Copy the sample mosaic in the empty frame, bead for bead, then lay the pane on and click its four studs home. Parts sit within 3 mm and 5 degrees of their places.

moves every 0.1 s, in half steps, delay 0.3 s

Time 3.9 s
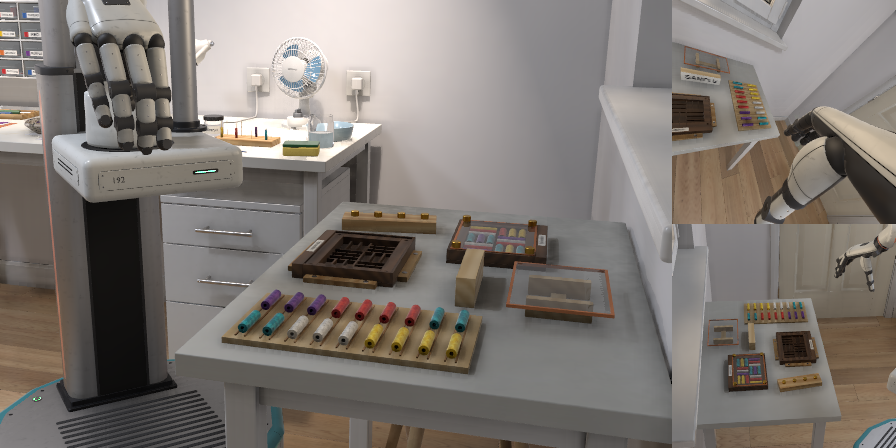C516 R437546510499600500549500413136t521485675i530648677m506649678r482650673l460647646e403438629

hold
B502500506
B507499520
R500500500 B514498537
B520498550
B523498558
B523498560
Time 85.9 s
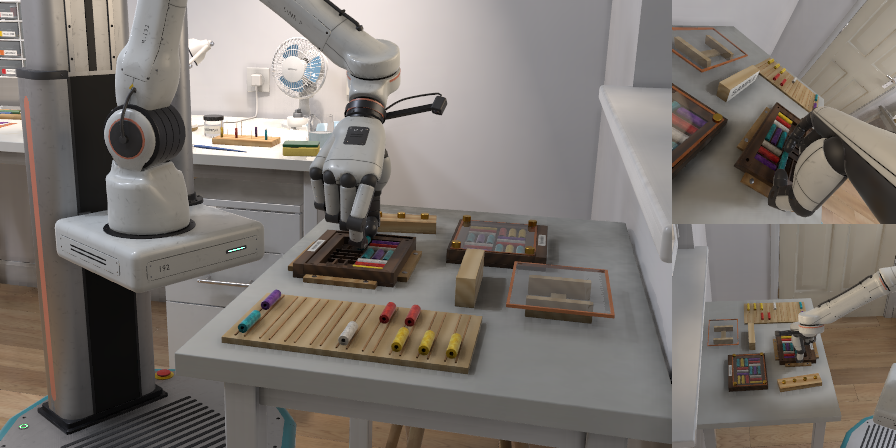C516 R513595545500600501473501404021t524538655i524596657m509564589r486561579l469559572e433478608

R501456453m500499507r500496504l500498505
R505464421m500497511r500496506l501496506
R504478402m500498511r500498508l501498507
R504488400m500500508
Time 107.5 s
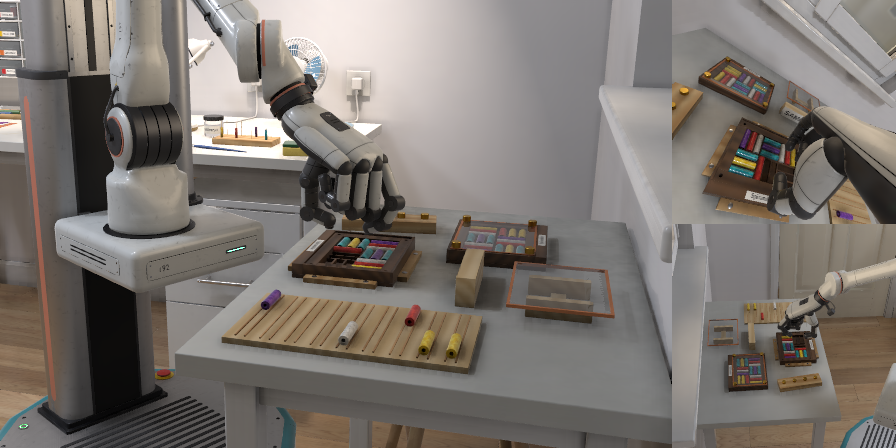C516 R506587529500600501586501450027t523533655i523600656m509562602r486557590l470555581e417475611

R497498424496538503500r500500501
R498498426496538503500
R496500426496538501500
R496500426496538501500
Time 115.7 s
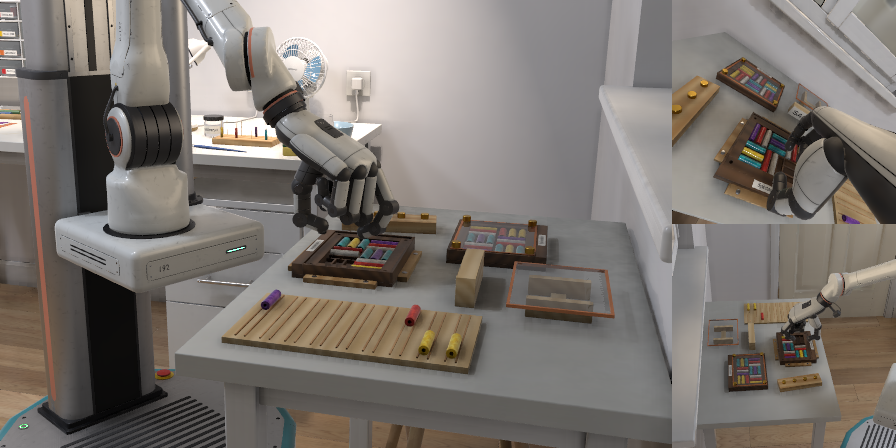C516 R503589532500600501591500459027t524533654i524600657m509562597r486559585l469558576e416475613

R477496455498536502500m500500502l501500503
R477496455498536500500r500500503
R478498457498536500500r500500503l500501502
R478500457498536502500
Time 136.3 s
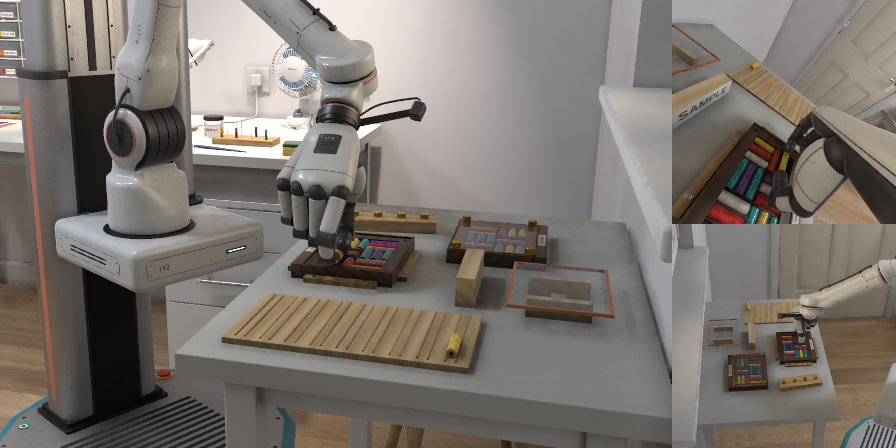C516 R502595523500600500474500404020t524537655i524595656m509562594r486560584l469558576e431478604

R498500498t500501500
R498498498t500499500i500501500
R500494500t500498500i500502500
R501478496t500497500i500503500
R506460485i500504500m500500502r500499502l500499501
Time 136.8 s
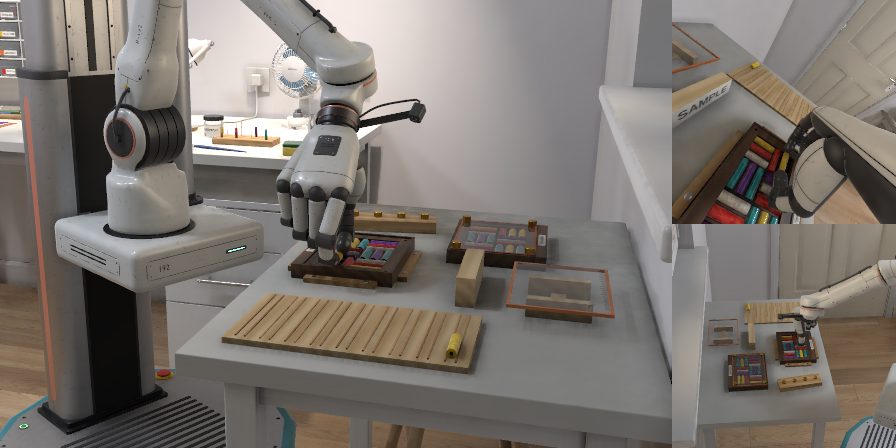C516 R502595523500600500474500404020t524537655i524594656m509562594r486560584l469558576e431478604

R518456455m500499506r500499503l500499502
R530464427i499502500m500499508l500500504
R536480412m500500507r500500503l500500504
R539490408m500501505r500500503l500500504
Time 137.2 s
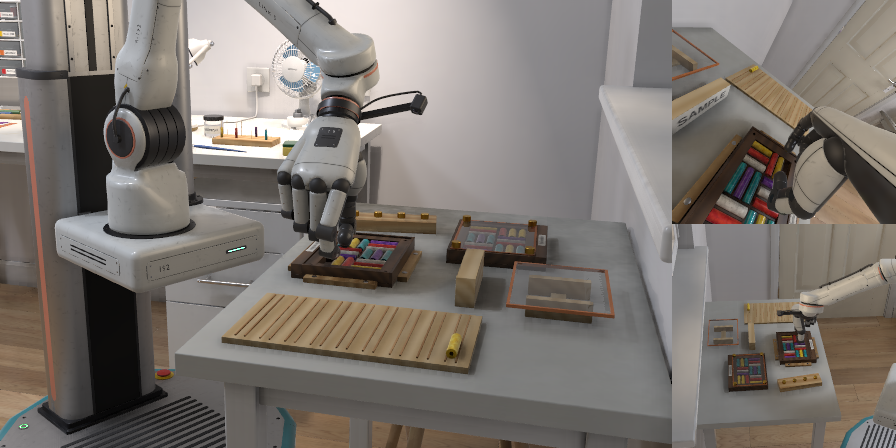C516 R503591521500600500473500404025t523534655i524597656m509562595r486559584l469558576e430477604

R539496408r500500503
R538498410r500500503l501500502
R537498408r500500503
R539498408l501499501
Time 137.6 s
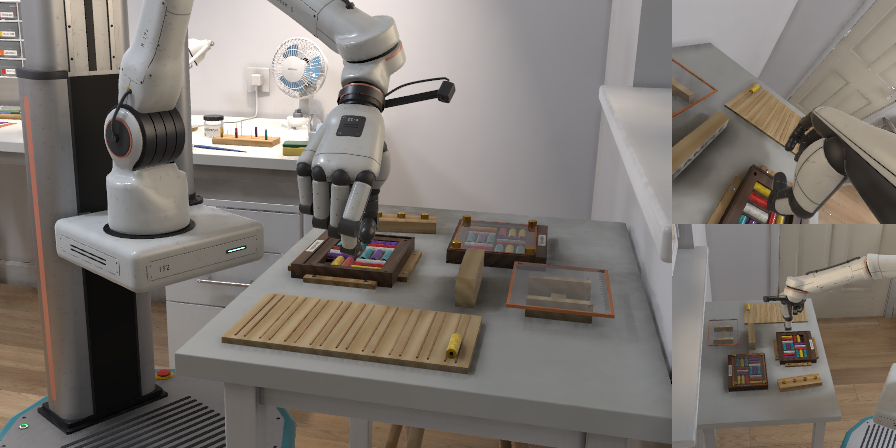C516 R511586503499600501473501404026t524533655i524599656m509562604r486559588l469557581e440481594

R539498408r500499502l501499501
R540500410
R537502408496502499500r500499501l501499501
R540506410r500499501
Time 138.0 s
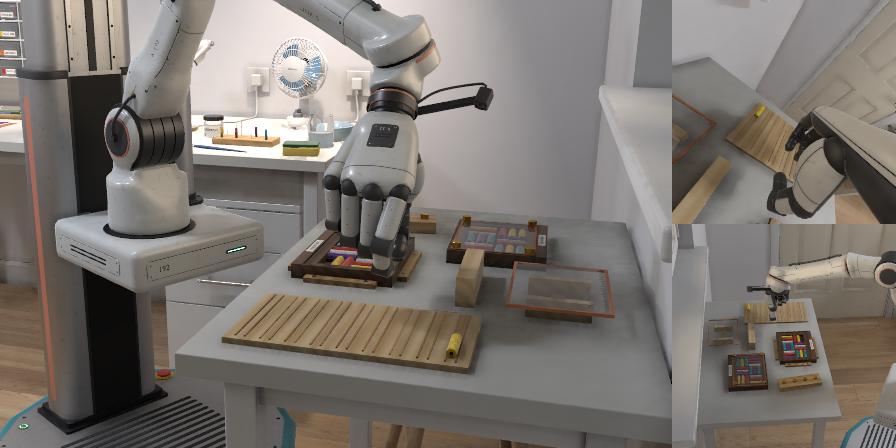C516 R520586483499600502473501404026t524533655i524599656m509562605r486559592l469557583e451490581

R537518416
R531530423497500496500
R521540449
R509544477
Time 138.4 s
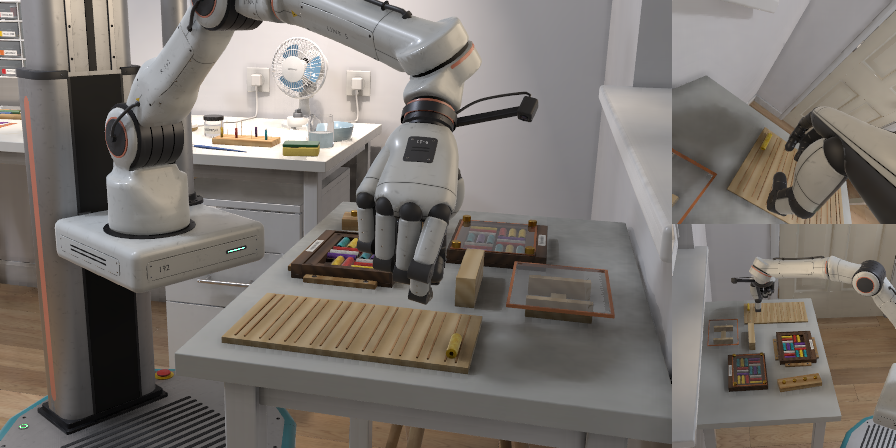C516 R529586463499600502472501404026t524533655i524599656m509562605r486557593l470555584e461506567

R503530493
hold
hold
hold
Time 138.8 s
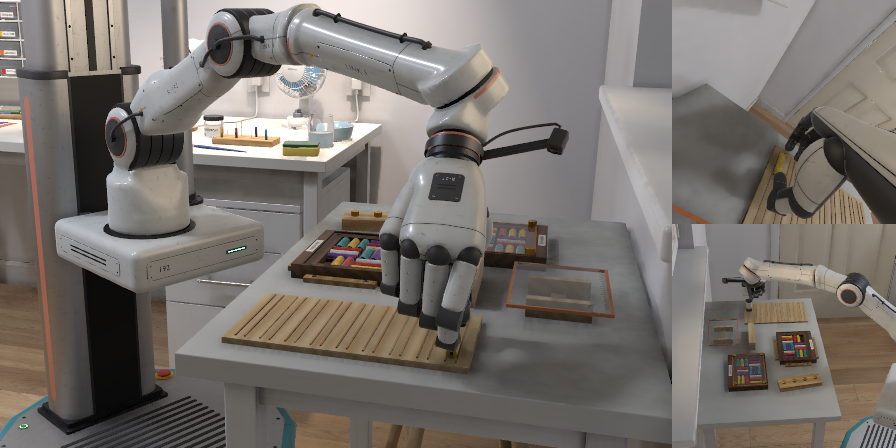C516 R534595451499600502472502404026t524533655i524599656m509562605r486557594l470555585e467521558

Rt500503500i500499501
Rt501507500i501496501
Ri501495500
Ri500495500
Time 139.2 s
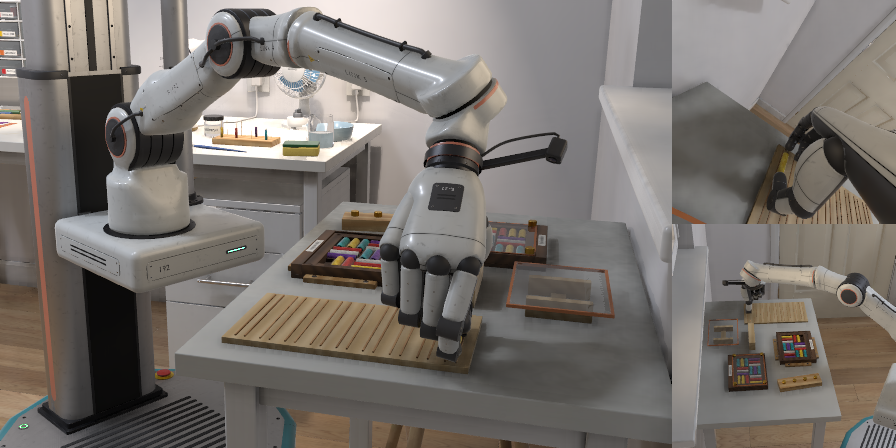C516 R534596451500600501472501404026t524533655i524599656m509562605r486557594l470555585e467520558

Rt499498499i500499499
Rt499501498i500497498m500500499r500500498l500501498
R498498502t500502498i501497498m500500495r500500496l500500497
R499482504t500504499i500496499r500500496l501500496
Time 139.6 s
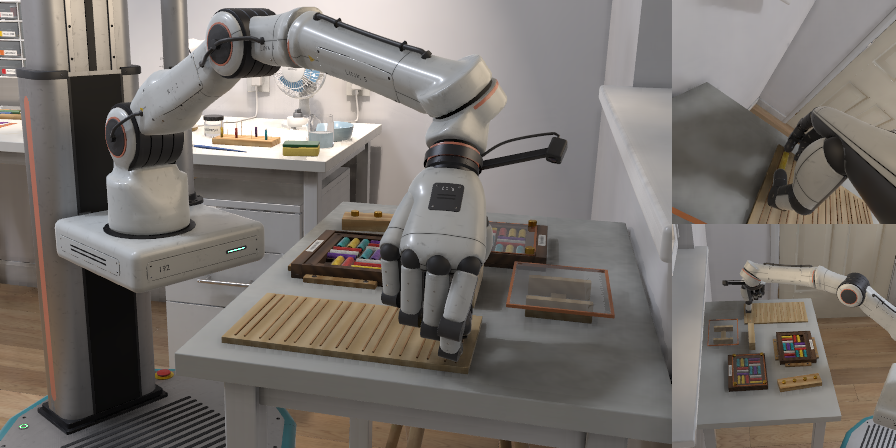C516 R534596451500600500472500404020t524538655i524596657m509562605r486557594l470555585e467520558

R495460509m500500495r500500496l501501496
R484450533t501505499i501495499m500500496r500500496l501501496
R470456561t500503499i500497499m500500496r500501496l501501497
R461466580m500500496r500501496l500501497
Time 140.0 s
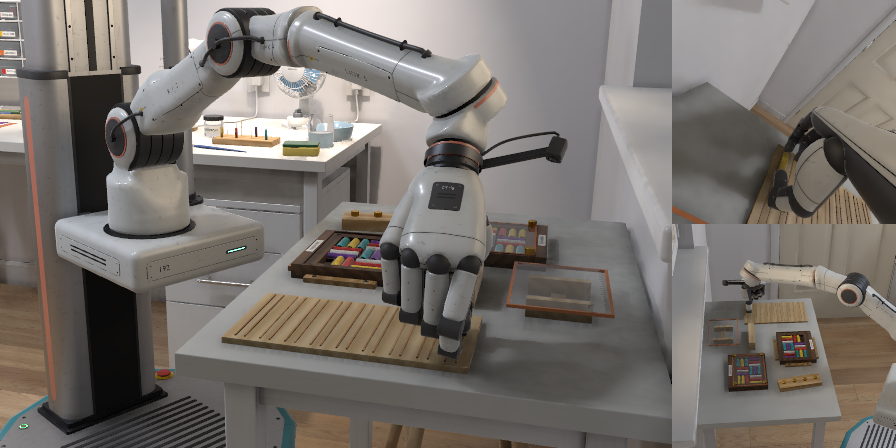C516 R534595451500600501472501404020t524537654i524595656m509562601r486557590l470555582e467520559

R456480589t500504499i500496499m500500496
R454492591i501496499m500501496r499501497l500501497
R455498593t501505499i501495499m500501496r499501497
R455500593502498502500t501506498i501494498m500501497l500501497
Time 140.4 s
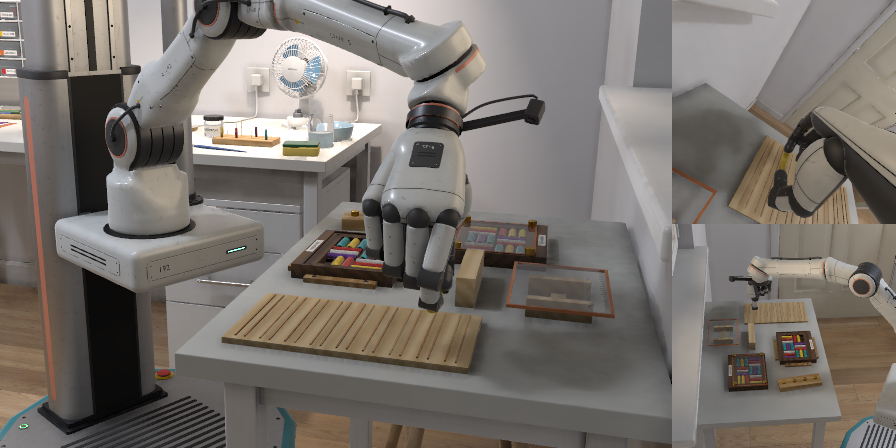C516 R528586463501600500472500404020t524537654i524595656m509562596r486557585l470557577e460504568

R455500593r500502498l500501498
R453498594t500506498m500500499r500502498
R457498593503500504500t500507498i501493497l500501499
R455500593m500500499r500502498
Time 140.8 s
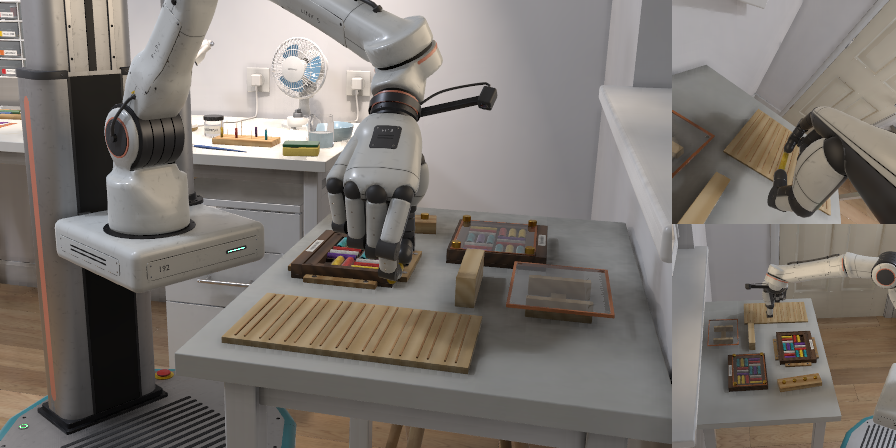C516 R519585483501600499473500404020t525538655i524595657m509564591r486558582l469558574e449489583

R454500591
R454502591
R456508591
R467520569
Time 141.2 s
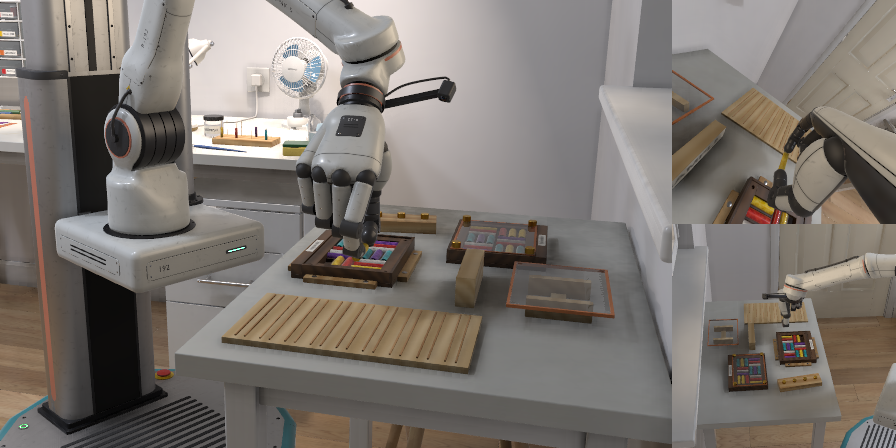C516 R509585503501600499474499404020t525537655i524595657m509564590r486560580l469560572e437480596

R481532539
R490528518
Rt500505498i501495498
R500500502502498500500
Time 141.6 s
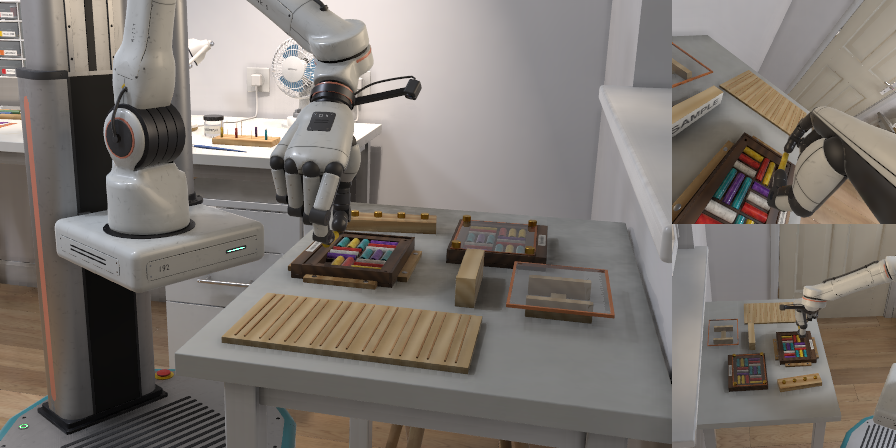C516 R499587522501600499474499404020t525537655i524595657m509564589r486561579l469560572e426476607

R500498500t499503499i500497499m500500502r499499501l501499501
Rm500499503r500499503l501499503
Rm500499504r500499504l501499503
R498508500m500499503r500499503l501499503
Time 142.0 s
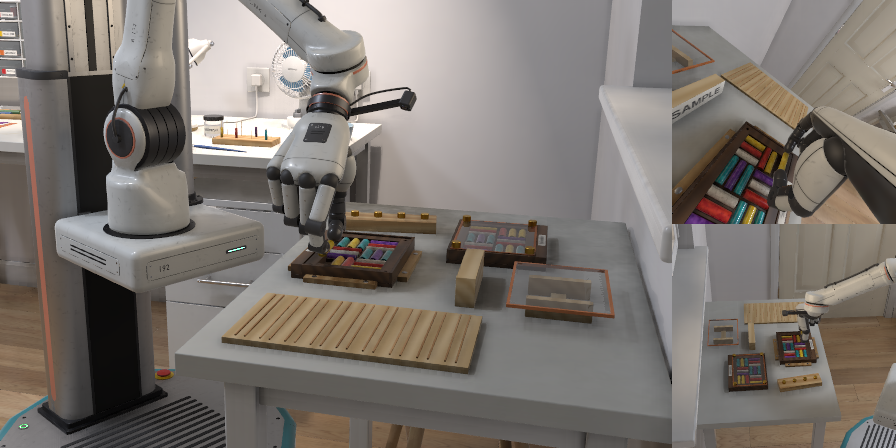C516 R498591524500600500474500403020t525537655i524595657m509564589r486561579l469560572e426476607

R498518500500502500500
R498518498
R499510496
R497506496
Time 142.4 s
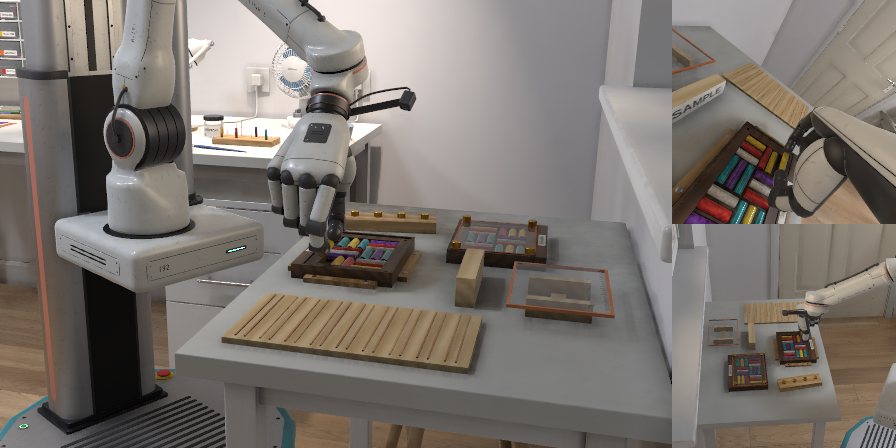C516 R498592524500600500474500403020t524537655i524595657m509563593r486560583l469558575e427477606

R498504498
R498504500t501504499m500500501
hold
hold
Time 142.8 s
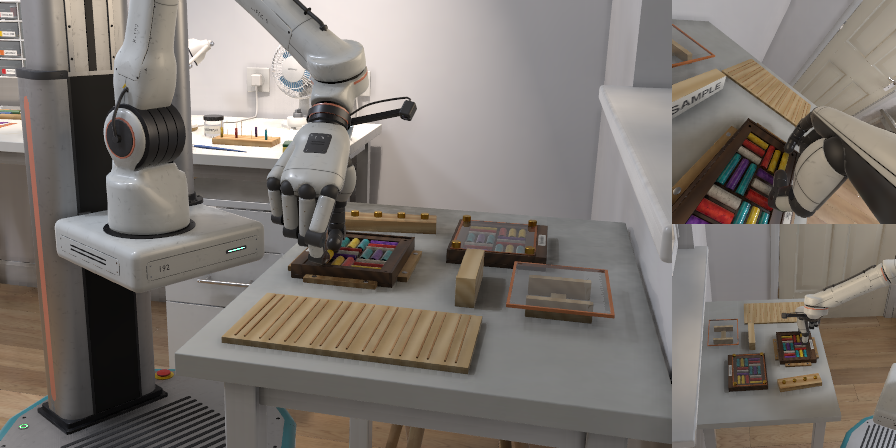C516 R498595523500600500474500404020t524537655i524594657m509562594r486559584l469558576e428477605

Rt500503499
R498500498t500501500i500499500
Rt500499500i500501500
R500496500t500498500i500502500
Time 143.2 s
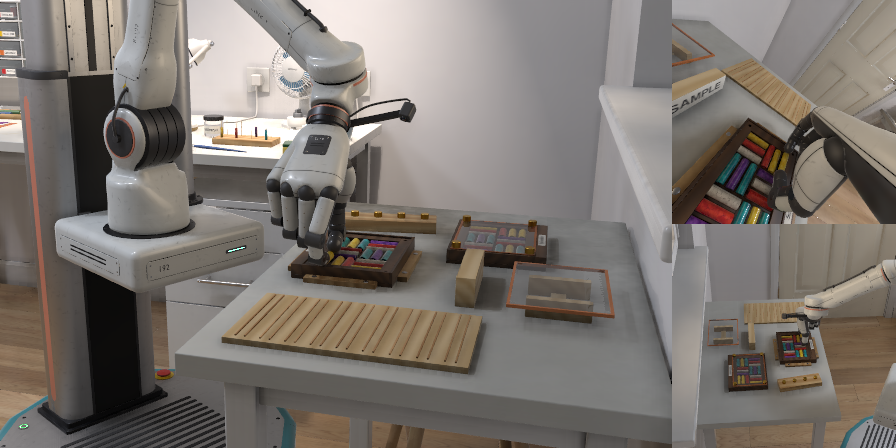C516 R498595523500600500473500404020t524537655i524594656m509562595r486559584l469558576e429477605

R502480500500494500500t499498500i499503500
R506462497500486500500t499497500i499505500m500500501r500499502l500499501
R520454487500476500500m500499506r500499503l500499502
R537452477500468500500m500499508r500501505l500500504
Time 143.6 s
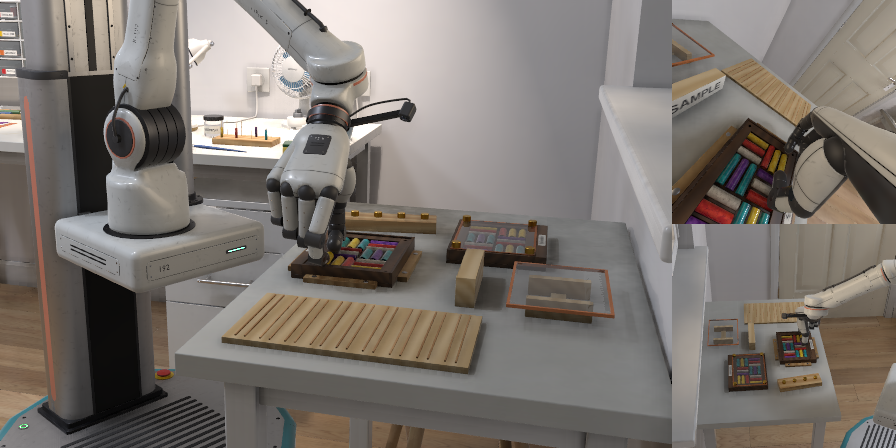C516 R498595523500600500474500403022t524535655i524595656m509562595r486559584l469558576e428477605

R550462471500464500500m500500507r500501505l500500504
R558474466500462500500t500501499m499501505r500500503l500500504
R559484463500462498500r500500503
R561488463499462496500t500501500r500499502l501500502
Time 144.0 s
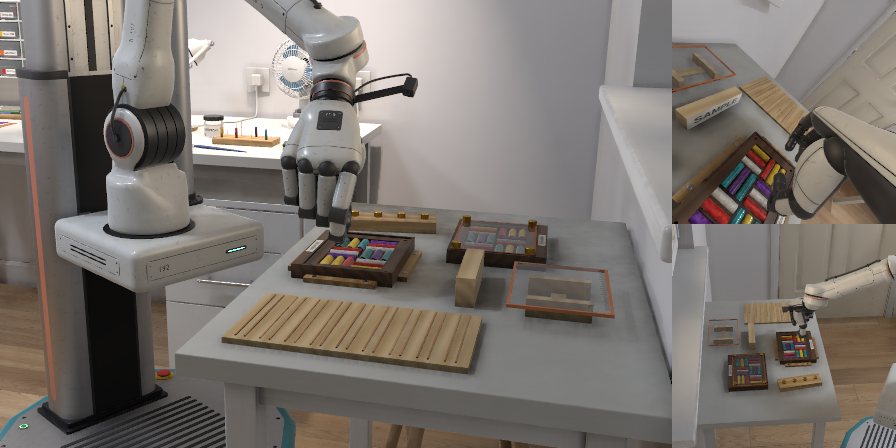C516 R505585520499600500494500400027t523533655i523600656m509561601r486559588l469557579e425476607

R564492465500464498500m500500501r500499502
R563496463500464498500l501499501
R561498463499464496500r500499502l501499501
R561498463499462496500
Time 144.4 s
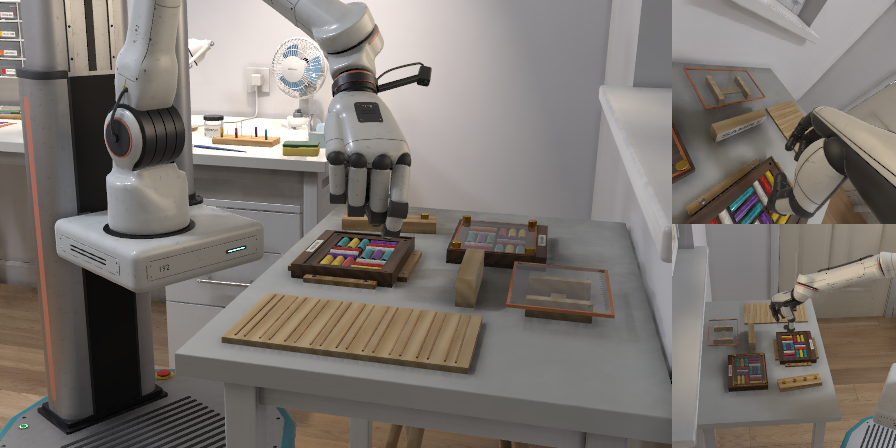C516 R519582512499600501523501403026t523534655i523600656m508562605r486559592l469557583e430478602

R563498463499462496500r500499501l500500501
R563498463499464496500l500500501
R563498463499464496500
R564498465499462494500
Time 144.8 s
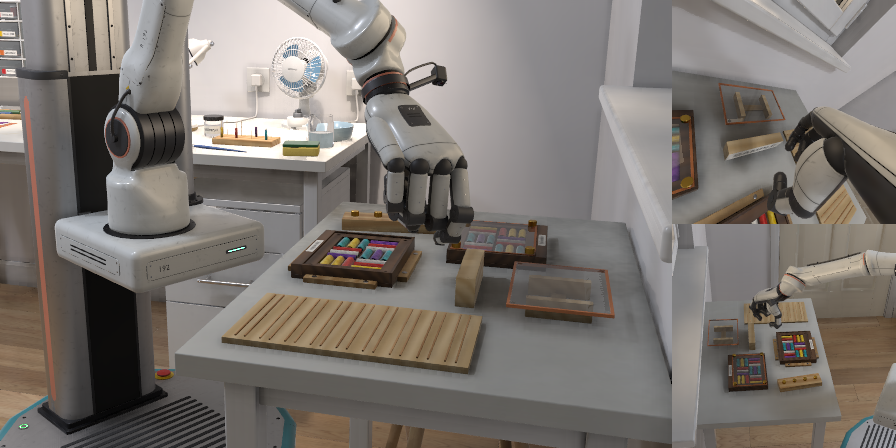C516 R533582504498600501550502413026t523534655i523600656m509562605r486558594l470556584e438481594

R562500465499462494500
R561500463499464496500
R564500465499464496500
R566498464499464496500
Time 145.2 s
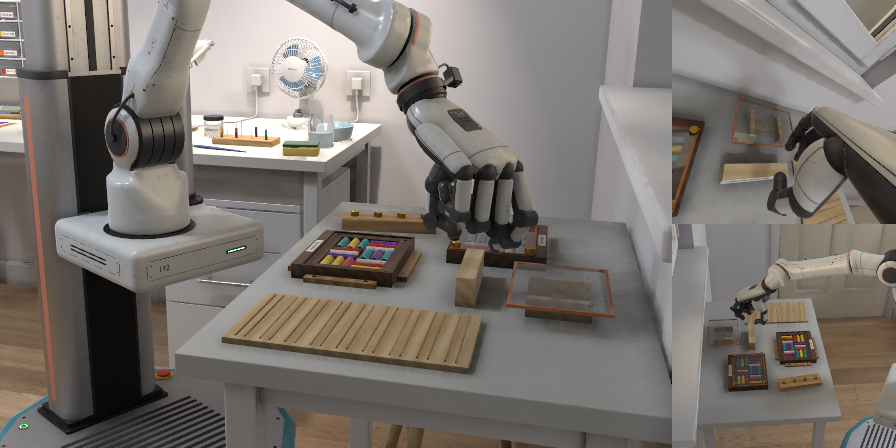C516 R548581496498600500573502431026t523534655i523600656m509562605r486557594l470556585e447488584

R562500465501466496500
R558502468501466496500
R545510475501470496500
R530516484501478496500
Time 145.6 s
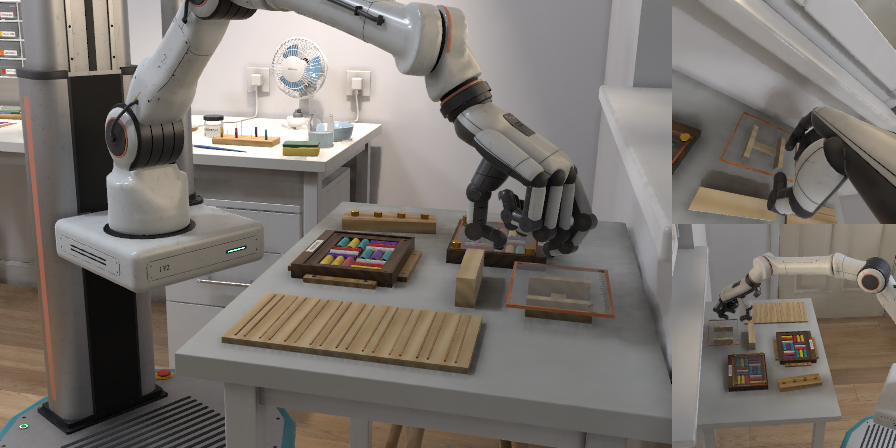C516 R562581487498600500589502454026t523534655i523600656m509562605r486557594l470556585e457499572

R515514492499488496500
hold
hold
hold
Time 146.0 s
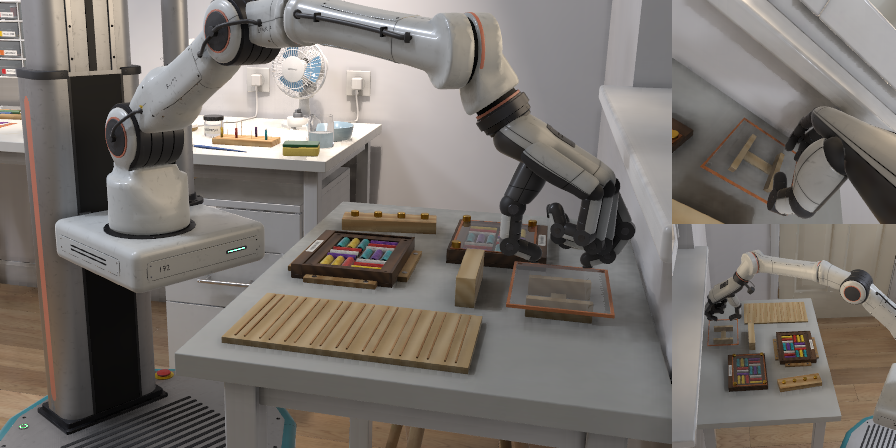C516 R571584482499600500596501473026t523534655i523600656m509562605r486557594l470556585e466516561

hold
Rt500498503i500504505m500500503
Rt501488514i501517517m499502524
Rt502472522i501535521m498529556
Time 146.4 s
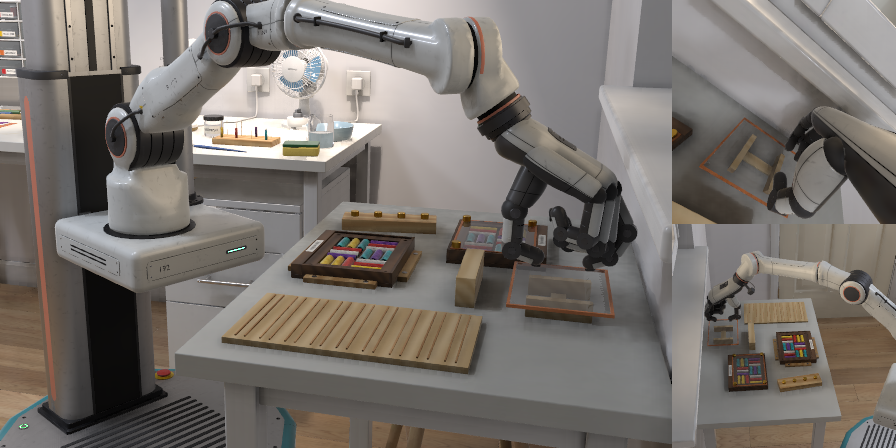C516 R571584482500600500596500473026t523534655i523600656m509562605r486557594l470556585e466516560

Rt502459517i508539514m499562563
Rt499464505i508527503m501574544
Rt496480498i508511499m502556516
Rt497492498i504503499m502530502
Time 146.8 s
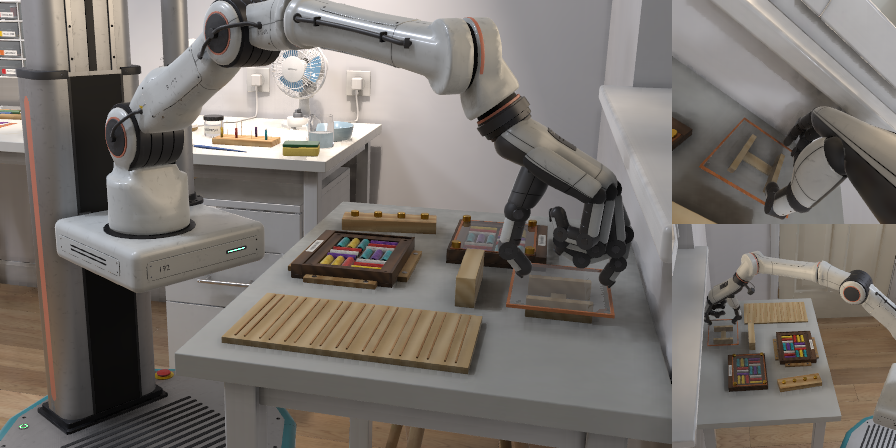C516 R571584482500600500596500473068t525513675i524629678m507576650r486557594l470556585e466516560

hold
Ri501503499
Rt500504501i500501499m500500499
R498502500t500501501m500500499
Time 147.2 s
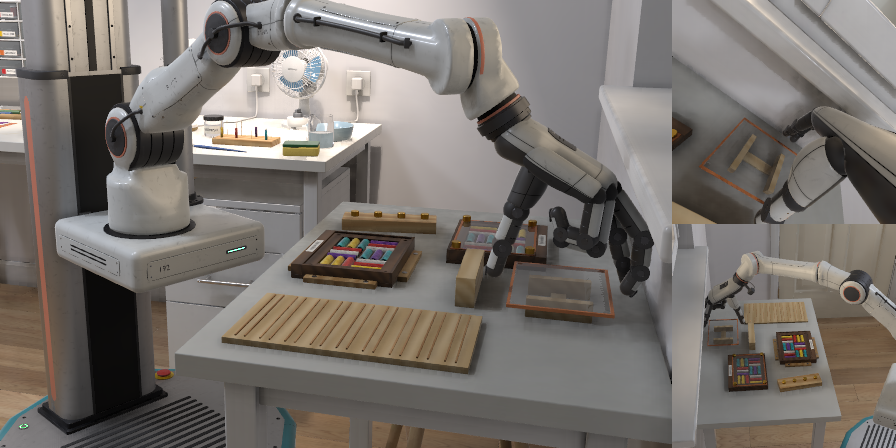C516 R571584482500600500596500473136t522484675i533645678m509647679r486557594l470556585e466516560

R500508498t500507502i500497501m500496500r500500498l501500499
R500514498t500502501i501503499r499500500l501500500
R500520500t500504501i501504499
R498518500t499505501i500501499m500496500r500501498l500500498
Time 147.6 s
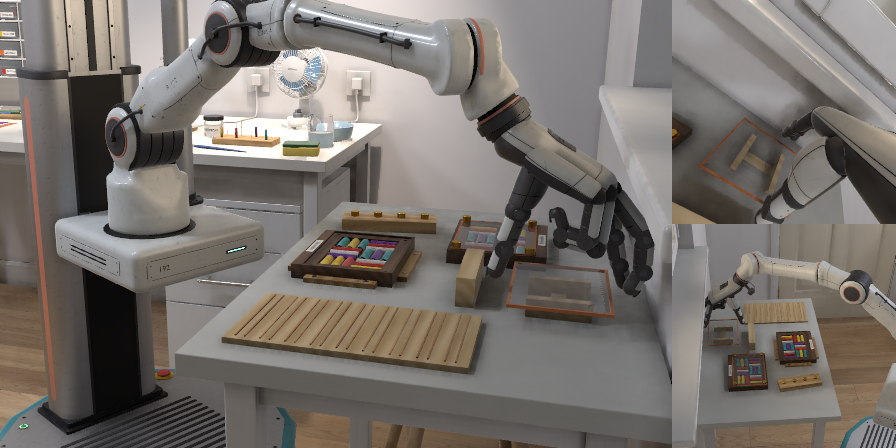C516 R571585482500600500596500473136t522485676i533641679m509648677r486557594l470556585e466516560

R498514500t500509502i500498500m500495500r500500496l501500496
R498506500t500498499i500502499m500501500r500500501l500500501
R498502502t502494498l500500502
Rt500492498r500500503
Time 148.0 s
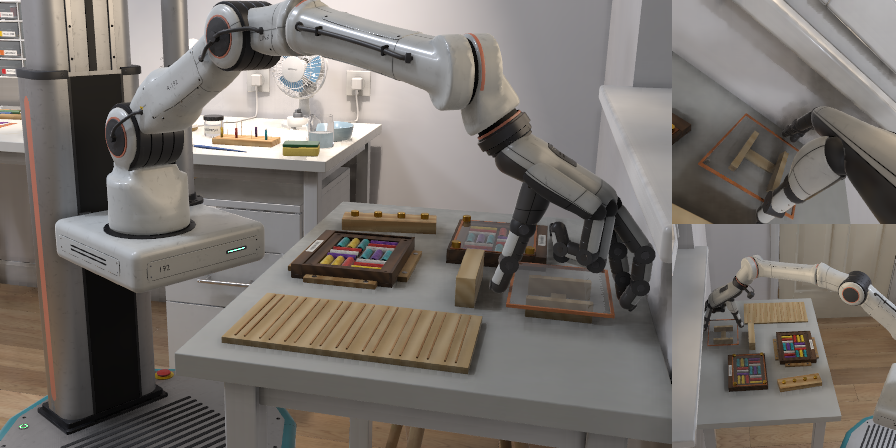C516 R571589482500600500596500473129t521492677i534642679m509643678r486557592l470556583e466518560

Rt499497500
hold
R500498500
R502498500500496500500
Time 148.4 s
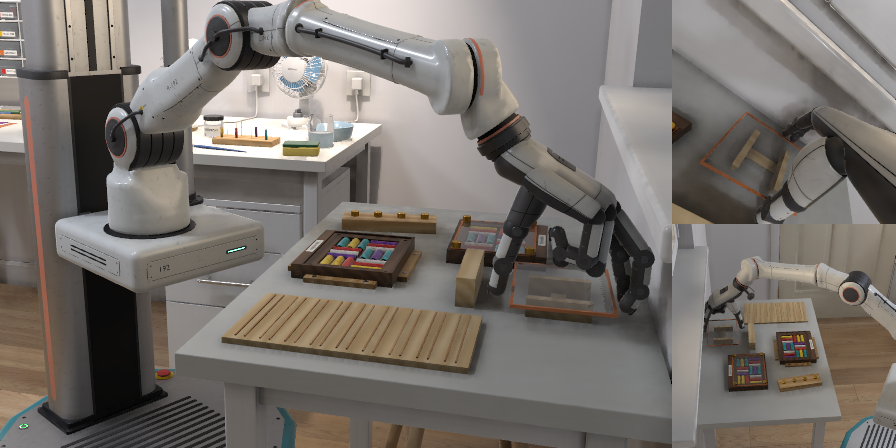C516 R571590482500600500596500473136t522488676i534644678m509645678r486557594l469556584e466517560

R502498502
hold
hold
hold
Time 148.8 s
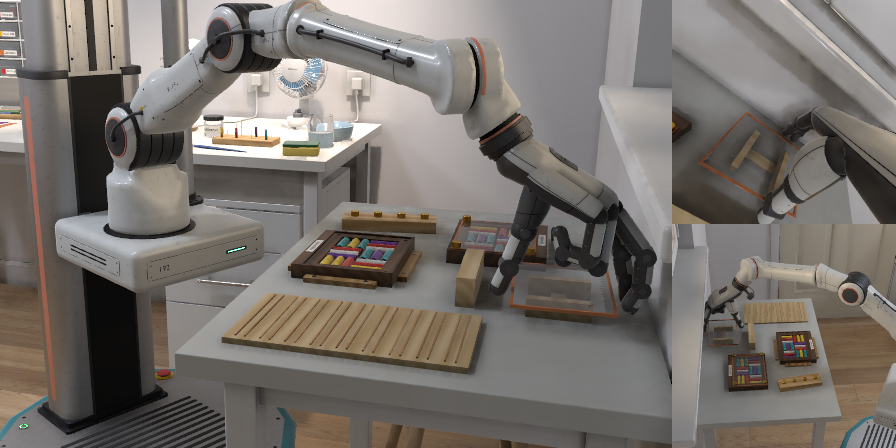C516 R572590482500600500597500475135t521488676i534644678m509645678r486557594l469556584e467518560

Rt500502500i500499500m500499500
Rt500506500i500495500m500495500
Rt500506500i500495500
Rt500505500i500496500m500495500
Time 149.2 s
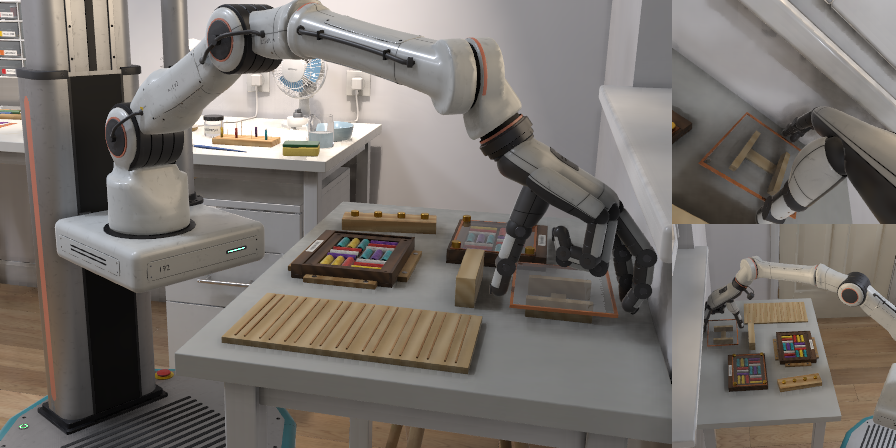C516 R572590482500600500597500475135t521489676i534644678m509645678r486557594l469556584e467519559

Rt500506500i500496500m500495500
Rt500503500i500495500m500495500
Ri500499500m500499500
Rt500508501i500499500m500498500r500500498l501500499
Rt500514502i500497501m500496500r500500496l501500496
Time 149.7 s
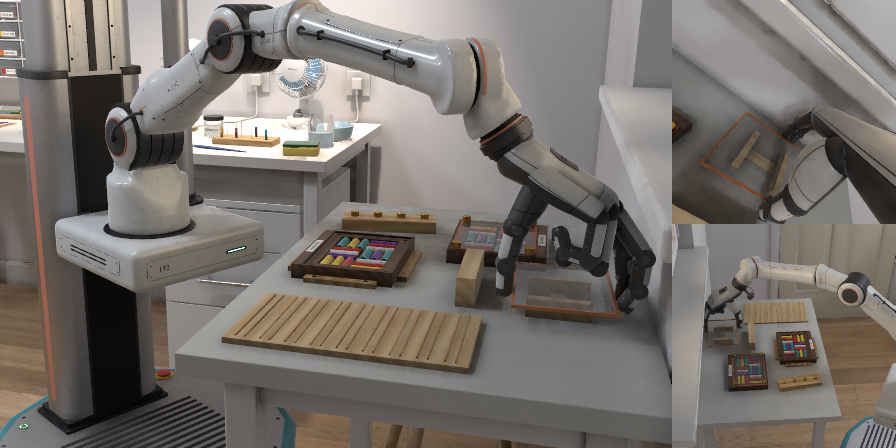C516 R572590482500600500597500475121t521496676i534638678m509638678r486557594l469556584e467519559

Rt501516502i500494501m500494500r500500496
R498496500t501514502r500500496l501501496
R494486501t501514501i499491501m500492500r500500496l501501496
R488474504i499492501r500501496
R478458513t500514501r500501496l500501497
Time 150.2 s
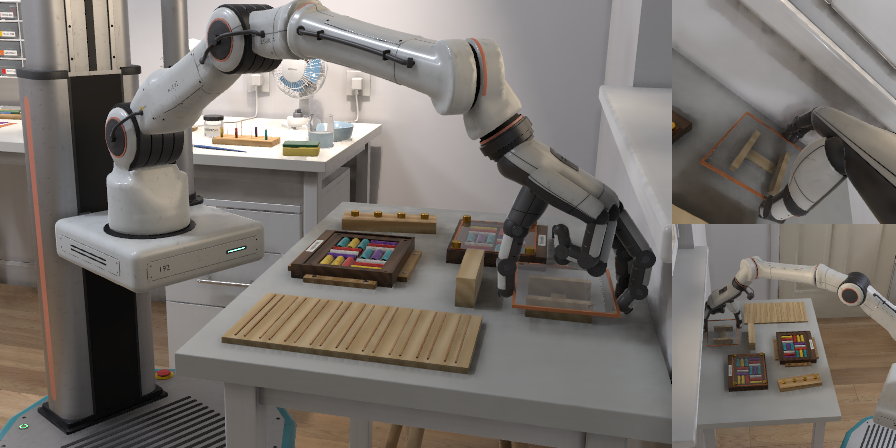C516 R572590482500600500597500475119t521498677i534638678m509638678r486557590l470556581e467519559

R465450525500500498500r500501496l500501497
R451460537
R434478548500500500500r500501496l500501497
R425492553498500500500
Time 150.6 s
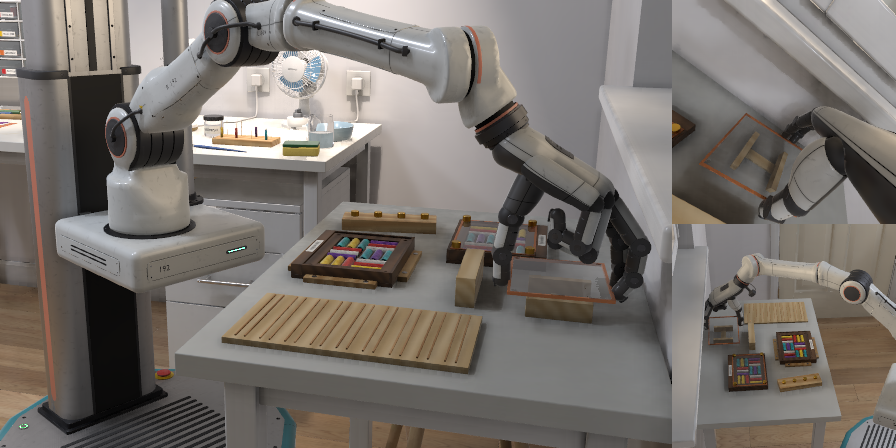C516 R570586483500600500597500475119t521497676i534637678m509638677r486557585l470557577e465514561

R415494558
R412498561500500500500r499502499l500501499
R410498563
R410498563500500502500
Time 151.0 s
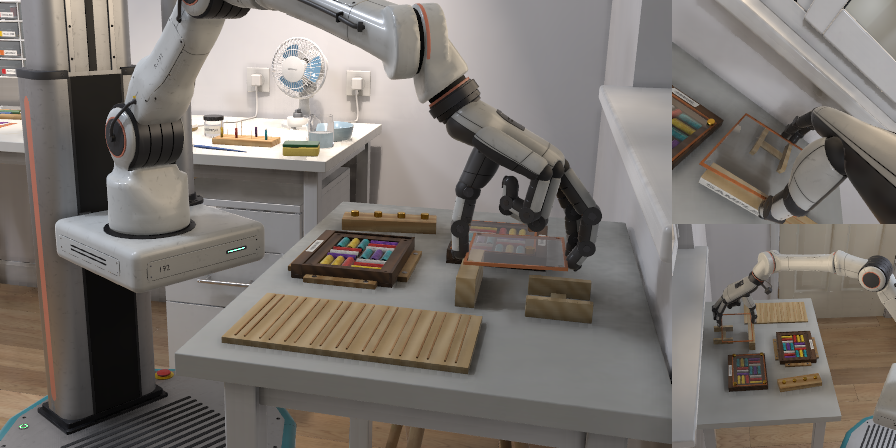C516 R556580493501600498597498475119t521497676i534637678m509638677r486558581l469559573e453497572

R412498563r500502499
R412498563502498502500
R412498561502498500500
R415502558500500502500
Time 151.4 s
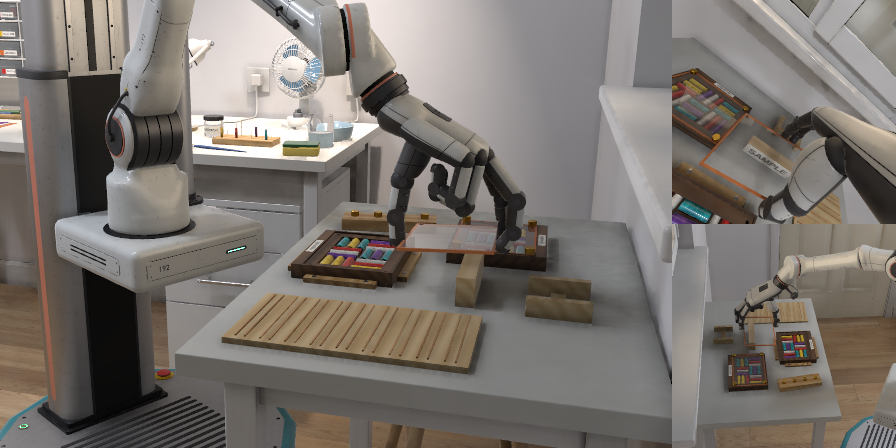C516 R537580506503600496596496474119t521497676i534637678m509638677r486560580l469560573e438483587

R421508554500500502500
R438516545
R465524523
R489524508
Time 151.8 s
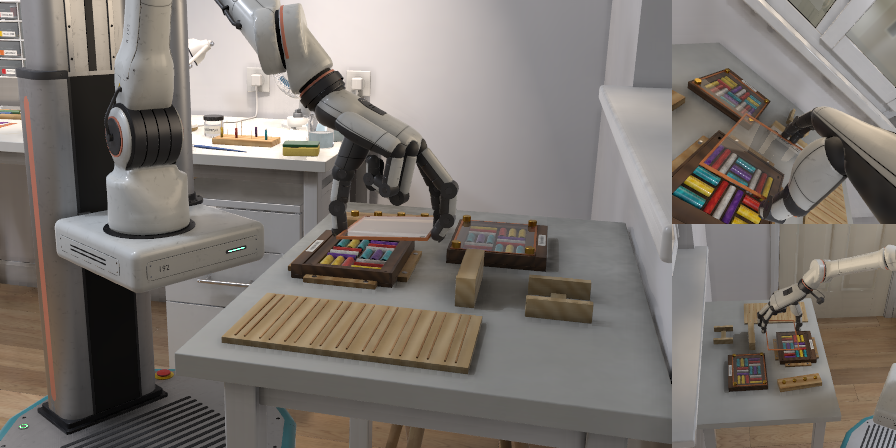C516 R517580519504600494596495474119t521497676i534637678m509638677r486561579l469560572e424477602

R498514500
hold
hold
R502504498500502500500
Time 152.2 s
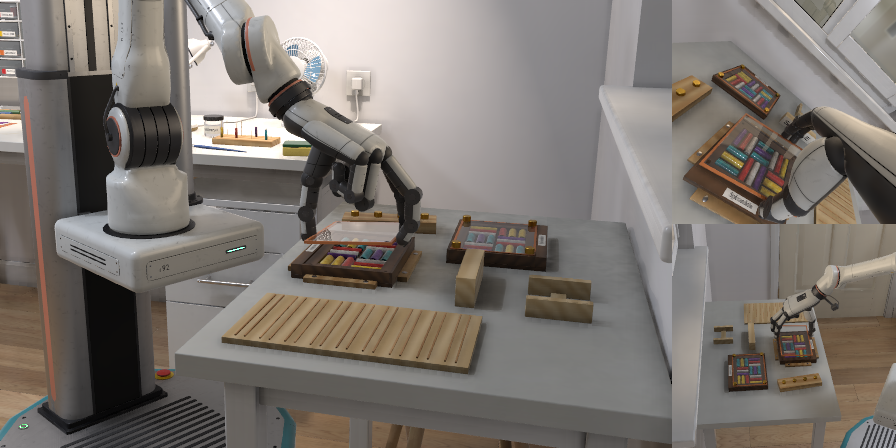C516 R508585525504600494596495474119t521497676i534637678m509638677r486561579l469560572e419476607

R502512498500504500500
R500514498
R498508500500502500500
R496504501
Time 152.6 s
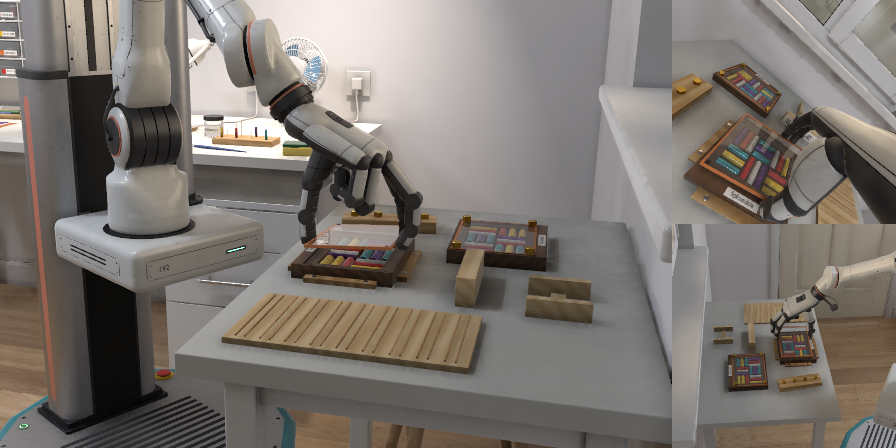C516 R509586525503600495596496474119t521497676i534637678m509638677r486561579l469560572e420476607

R496500503
R498502500500500502500
R500504500503500506500
R502504502503500508500
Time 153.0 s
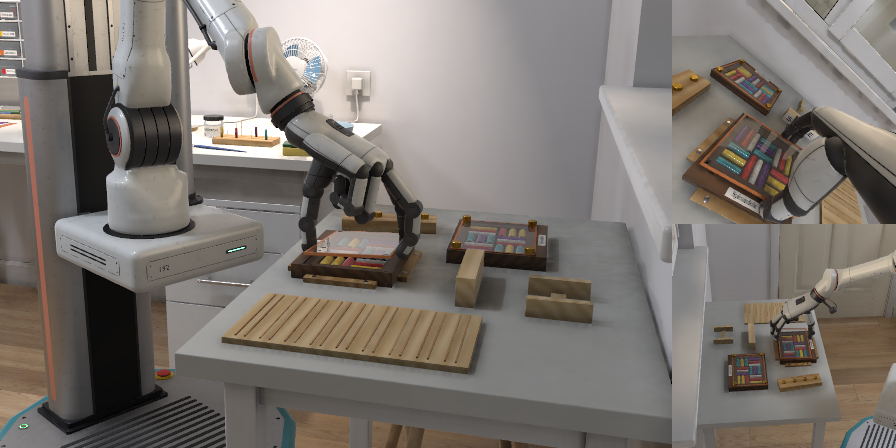C516 R508589525503600495596496472119t521497676i534637678m509638677r486561579l469560572e420476606

hold
R503498504
R503498504
hold
